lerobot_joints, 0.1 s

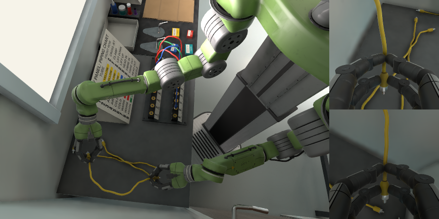R joints 11 1 75 28 71 -97 28, 668 -149 993, 46 57 -68, 89 -27 37, 0, tips 18 -6 147, 18 8 147, -18 11 145, -18 -11 145. L joints -14 -54 65 91 31 -58 90, 493 47 918, 71 -38 -59, -44 -90 5, 0, tips 18 8 147, 18 -6 147, -18 -11 145, -18 11 145. Torso joints 710. Base. Camera 511 101 1776, -23 -31 -92, -84 54 3
{"right_j1.pos": 11.5, "right_j2.pos": 1.3, "right_j3.pos": 75.0, "right_j4.pos": 28.1, "right_j5.pos": 71.0, "right_j6.pos": -97.0, "right_j7.pos": 28.4, "right_grip.pos": 0, "right_thumb_x.pos": 18.0, "right_thumb_y.pos": -6.0, "right_thumb_z.pos": 147.2, "right_index_x.pos": 18.4, "right_index_y.pos": 7.9, "right_index_z.pos": 147.4, "right_middle_x.pos": -18.4, "right_middle_y.pos": 11.4, "right_middle_z.pos": 145.4, "right_ring_x.pos": -18.4, "right_ring_y.pos": -11.0, "right_ring_z.pos": 145.1, "left_j1.pos": -13.6, "left_j2.pos": -54.0, "left_j3.pos": 65.3, "left_j4.pos": 90.5, "left_j5.pos": 30.6, "left_j6.pos": -58.1, "left_j7.pos": 90.4, "left_grip.pos": 0, "left_thumb_x.pos": 18.4, "left_thumb_y.pos": 7.9, "left_thumb_z.pos": 147.0, "left_index_x.pos": 18.4, "left_index_y.pos": -5.9, "left_index_z.pos": 147.0, "left_middle_x.pos": -18.4, "left_middle_y.pos": -10.8, "left_middle_z.pos": 145.0, "left_ring_x.pos": -18.4, "left_ring_y.pos": 11.3, "left_ring_z.pos": 145.2, "t1.pos": 710.3, "forward.pos": 0.0, "left.pos": 0.0, "turn_left.pos": 0.0}

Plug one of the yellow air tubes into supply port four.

{"right_j1.pos": 10.2, "right_j2.pos": -5.9, "right_j3.pos": 78.3, "right_j4.pos": 33.2, "right_j5.pos": 71.2, "right_j6.pos": -88.4, "right_j7.pos": 31.7, "right_grip.pos": 0, "right_thumb_x.pos": 18.2, "right_thumb_y.pos": 30.8, "right_thumb_z.pos": 120.8, "right_index_x.pos": 18.4, "right_index_y.pos": -40.0, "right_index_z.pos": 106.4, "right_middle_x.pos": -18.4, "right_middle_y.pos": -33.0, "right_middle_z.pos": 111.1, "right_ring_x.pos": -18.4, "right_ring_y.pos": 32.8, "right_ring_z.pos": 112.1, "left_j1.pos": -12.5, "left_j2.pos": -52.8, "left_j3.pos": 62.7, "left_j4.pos": 91.8, "left_j5.pos": 32.1, "left_j6.pos": -50.6, "left_j7.pos": 86.0, "left_grip.pos": 0, "left_thumb_x.pos": 18.6, "left_thumb_y.pos": -27.6, "left_thumb_z.pos": 121.8, "left_index_x.pos": 18.4, "left_index_y.pos": 41.0, "left_index_z.pos": 105.9, "left_middle_x.pos": -18.4, "left_middle_y.pos": 32.1, "left_middle_z.pos": 111.8, "left_ring_x.pos": -18.4, "left_ring_y.pos": -32.0, "left_ring_z.pos": 111.9, "t1.pos": 710.3, "forward.pos": 0.0, "left.pos": 0.0, "turn_left.pos": 0.0}
